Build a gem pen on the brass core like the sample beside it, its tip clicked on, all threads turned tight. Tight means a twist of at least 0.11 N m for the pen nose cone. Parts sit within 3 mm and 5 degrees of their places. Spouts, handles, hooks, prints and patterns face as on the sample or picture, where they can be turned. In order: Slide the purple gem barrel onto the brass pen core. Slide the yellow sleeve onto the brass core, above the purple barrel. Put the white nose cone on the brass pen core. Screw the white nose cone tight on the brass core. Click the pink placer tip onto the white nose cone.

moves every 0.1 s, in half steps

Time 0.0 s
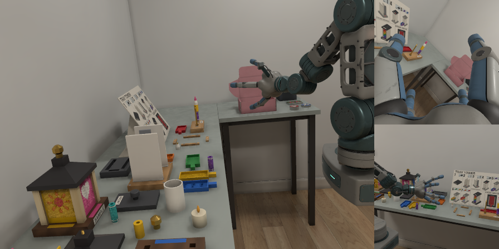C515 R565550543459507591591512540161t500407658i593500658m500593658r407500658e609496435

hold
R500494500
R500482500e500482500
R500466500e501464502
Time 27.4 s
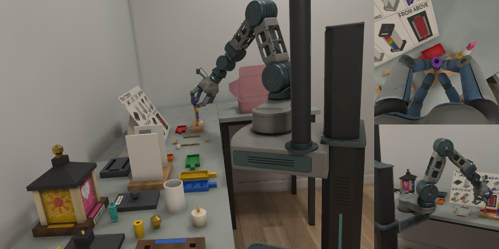C515 R508577616443574537582548531023t500476657i523500657m500518656r481500655e577481549

R499516498i497499499
Ri497499499
Ri496499499
Ri496499499
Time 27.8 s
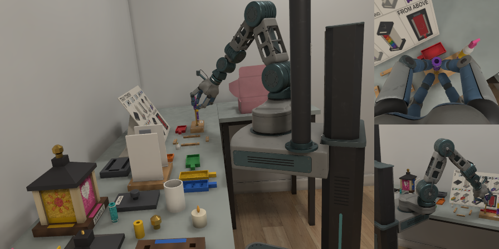C515 R508579616443573537582548531022t500477657i523500657m500518656r481500655e577482550

Ri496499498
R500502500i496499498
R500516500i496499498
R500534500i496499499
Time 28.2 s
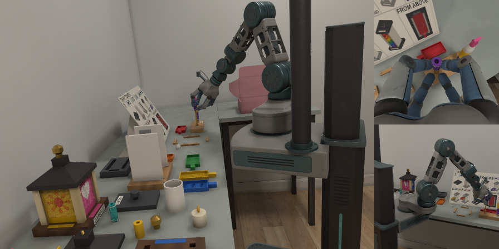C515 R508581616443573537582548531022t500477657i523500657m500518656r481500655e576482551

R501552502i496499499
R500564500i496499499
R500566500i496499498
R500562500i496499498e481532535
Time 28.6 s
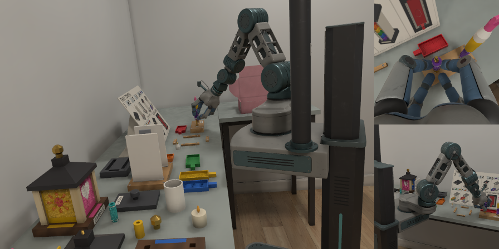C515 R507594616443574537582548531022t500477657i523500657m500518656r481500655e571487559

R502548499i496499498
R501530498i496499498m500499500r501500500
R499512498i496499499m500500499
Ri496499499
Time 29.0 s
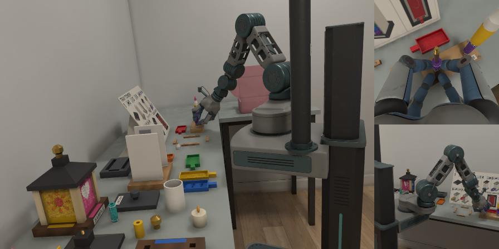C515 R508600616443573537582548531022t500477657i523500657m500518655r482500655e569491563

Ri496499499
Ri496499498
Ri496499498m500500501r499500500
Rt500501499i498499499
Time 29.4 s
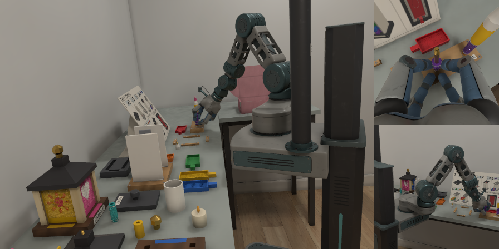C515 R508600616443573537582548531022t500477657i523500657m500518655r482500655e569491563

Rt500501500i500500501m500499500r501500500
Rt500498500i502500500m500502499r498500500
Rt500496500i504500500m500505499r496500500
Rt500493500i506500500m500508501r491500501
